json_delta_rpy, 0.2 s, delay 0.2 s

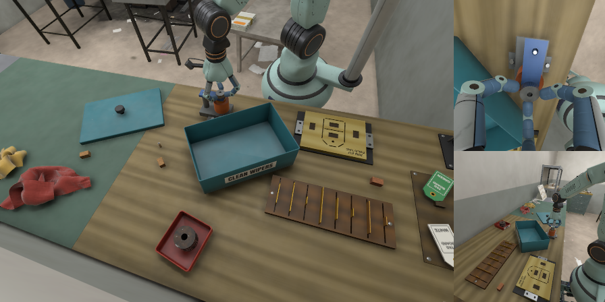R 304 -135 92, -2 -2 -100, -99 12 1, 31, tips 0 -26 133, 12 19 130, -20 9 131. Base. Camera 747 232 619, -42 -35 -84, -56 83 -6

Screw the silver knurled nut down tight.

{"arm": {"grip": 0.36, "thumb": {"thumb_x": 0.0, "thumb_y": 1.0, "thumb_z": 0.0}, "index": {"index_x": 0.0, "index_y": -2.5, "index_z": 0.1}, "middle": {"middle_x": 2.4, "middle_y": -1.0, "middle_z": 0.4}}}
